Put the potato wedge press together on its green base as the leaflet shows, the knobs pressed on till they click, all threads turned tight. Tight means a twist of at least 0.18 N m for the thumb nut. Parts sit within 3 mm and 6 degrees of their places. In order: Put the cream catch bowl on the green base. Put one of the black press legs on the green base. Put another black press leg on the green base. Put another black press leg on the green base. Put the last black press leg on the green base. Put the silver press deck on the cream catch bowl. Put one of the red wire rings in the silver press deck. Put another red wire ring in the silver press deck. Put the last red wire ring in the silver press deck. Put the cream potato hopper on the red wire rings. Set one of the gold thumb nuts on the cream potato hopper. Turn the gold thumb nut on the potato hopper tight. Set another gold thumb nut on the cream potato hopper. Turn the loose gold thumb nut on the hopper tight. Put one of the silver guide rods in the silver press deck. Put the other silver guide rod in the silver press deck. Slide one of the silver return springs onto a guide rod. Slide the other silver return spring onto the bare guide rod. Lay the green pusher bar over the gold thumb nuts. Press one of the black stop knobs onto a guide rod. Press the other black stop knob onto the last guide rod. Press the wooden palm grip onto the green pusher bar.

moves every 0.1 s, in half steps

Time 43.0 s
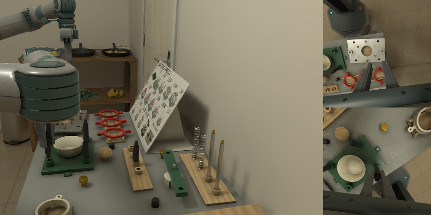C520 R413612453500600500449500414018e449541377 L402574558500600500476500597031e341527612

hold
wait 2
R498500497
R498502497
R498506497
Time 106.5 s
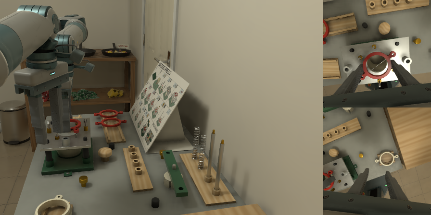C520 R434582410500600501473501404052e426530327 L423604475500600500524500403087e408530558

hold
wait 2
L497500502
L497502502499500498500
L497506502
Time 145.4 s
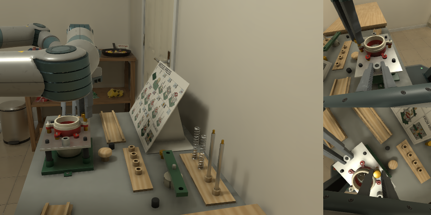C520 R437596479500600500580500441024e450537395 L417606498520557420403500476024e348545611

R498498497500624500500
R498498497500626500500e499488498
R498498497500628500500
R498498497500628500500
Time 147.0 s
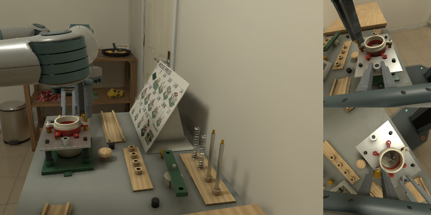C520 R437596479500600500421500561024e449529395 L417606498520557420403500476024e348545611

R499498498500628500500
R499498498500626500500
R499498498500626500500e497482499
R499498498500626500500
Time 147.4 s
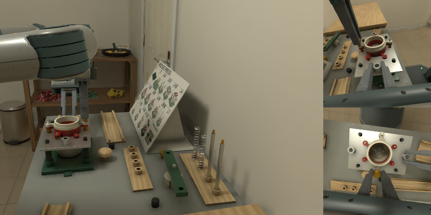C520 R437596479500600500488500599024e449526395 L417606498520557420403500476024e348545611

R499498498500628500500
R498498497500628500500
R498500497500620500510
R498498497500584500500
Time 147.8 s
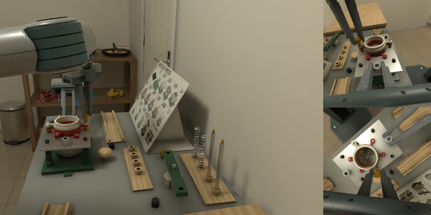C520 R437596479500600500554500584024e448523394 L417606498520557420403500476024e348545611

R499498498500536500500
R499498498500468500500
R499500498500414500500
R499498498500382500500e503514501
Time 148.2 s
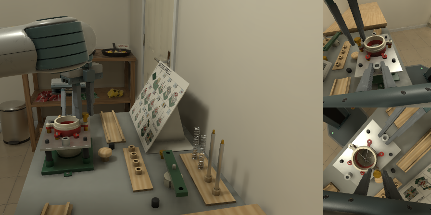C520 R437596479500600500557500582034e448523395 L417606498520557420403500476024e348545611

R501498497500370500500
R499498496500368500500
R498500497502368499500
R499498498502368499500
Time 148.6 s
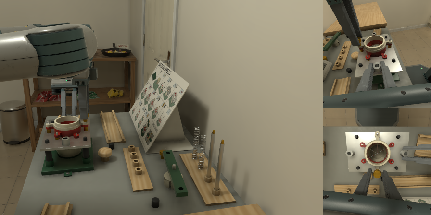C520 R437596479499600499490501599034e449526395 L417606498520557420403500476024e348545611

R499498498500368500500
R499498498500368500500
R499498498500368500500
R498500497500368500500e502512499
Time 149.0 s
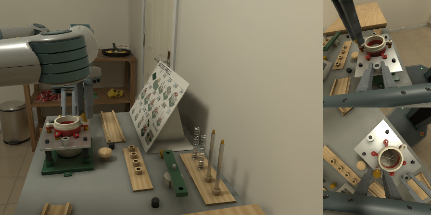C520 R437596479500600499414500552034e449529395 L417606498520557420403500476024e348545611

R498500497500368500500
R499498498500368500500
R499498498500368500500
R499498498500368500500
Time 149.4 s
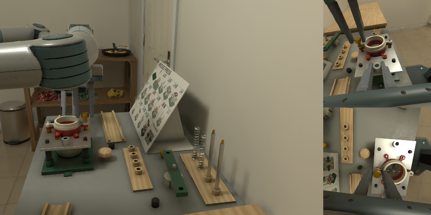C520 R437596479500600499404500472034e449531395 L417606498520557420403500476024e348545611

R499500498500368500500
R499500498500368500500
R498500497500368500500
R498498497500368500500e501506497
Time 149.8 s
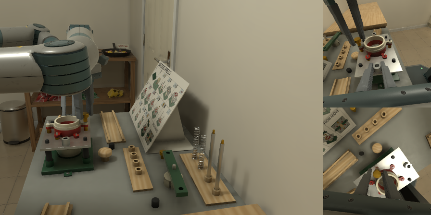C520 R437596479500600499455500410034e450534395 L417606498520557420403500476024e348545611

R499498498500368500500
R499498498500368500500
R499498498500368500500
R499498498500370500500
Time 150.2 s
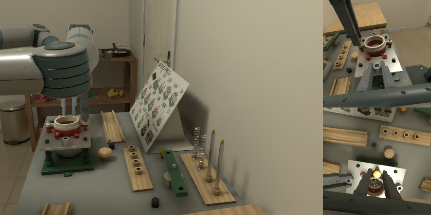C520 R437596479500600500526500403034e450536395 L417606498520557420403500476024e348546611

R499498498500370500500
R499498498500368500500
R499498498500374500500
R499500498500414500500
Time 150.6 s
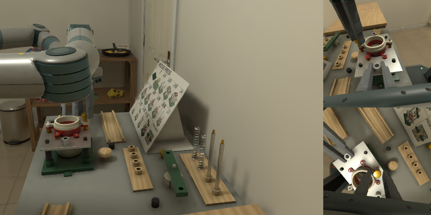C520 R437596479500600500592500461034e450538395 L417606498520557420403500476024e348546611

R499500496500458500500
hold
hold
R499498498
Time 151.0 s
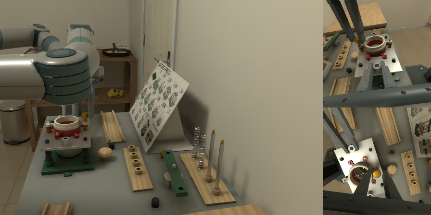C520 R437596479500600500598500479034e450539395 L417606498520557420403500476024e348546611

R499498498500500500493
R497498499502500499500
R497500499502500499489
hold
